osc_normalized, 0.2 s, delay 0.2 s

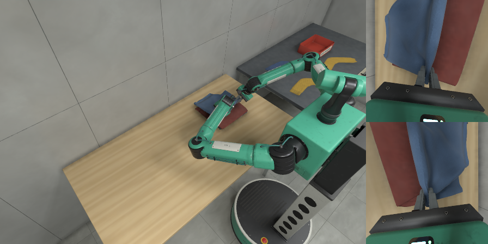R 630 -152 88, 37 17 -91, 93 1 38, 10. L 626 44 85, 38 -15 -91, -92 -1 -38, 11. Base. Camera -88 921 1287, 51 -41 -76, -63 -77 -1

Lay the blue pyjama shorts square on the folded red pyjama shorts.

[-0.083, -0.002, -0.036, 0.000, 0.000, 0.000, 0.90, -0.079, 0.003, -0.037, 0.000, 0.000, 0.000, 0.87, 0.000, 0.000, 0.000]
